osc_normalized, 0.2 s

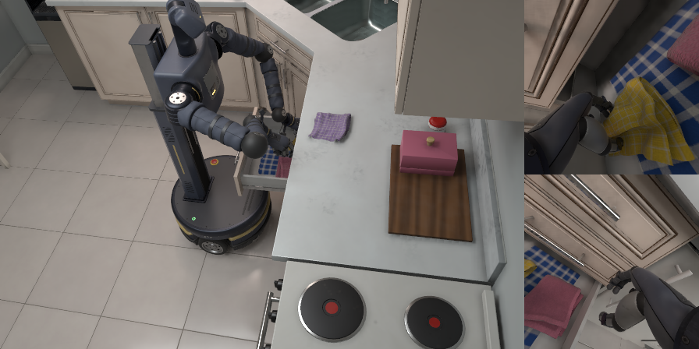R 404 -72 692, 8 0 -100, 100 1 8, 44, tips 15 17 125, 24 76 126, 6 76 125, -10 40 66, -22 40 59. L 434 250 469, 1 25 -97, -99 -12 -4, 51, tips 14 -18 125, 23 -85 127, 6 -82 125, -10 -41 64, -21 -39 57. Base. Camera 765 -1379 2196, -22 60 -77, 97 21 -11

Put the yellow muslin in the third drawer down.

[0.000, 0.000, 0.000, 0.000, 0.000, 0.000, 0.09, 0.000, 0.000, 0.000, 0.000, 0.000, 0.000, 0.000, 0.000, 0.000, 0.000, 0.000, 0.000, 0.000, 0.000, 0.000, -0.001, -0.002, -0.002, 0.000, 0.000, 0.000, 0.52, 0.000, -0.017, -0.009, 0.001, 0.036, -0.012, 0.003, 0.037, -0.005, 0.000, 0.000, -0.016, 0.003, 0.001, -0.010, 0.000, 0.000, 0.000]
